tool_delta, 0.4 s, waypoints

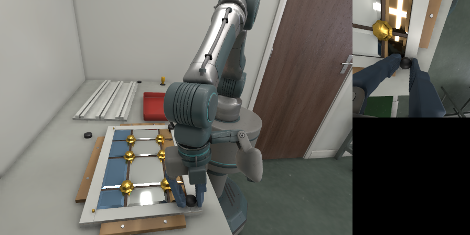R 78 374 291, 17 99 0, 98 -17 5, 25. Base. Camera 405, 4 48 88, 100 -8 0

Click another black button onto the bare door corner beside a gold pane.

R500499513499500500491 B500500500
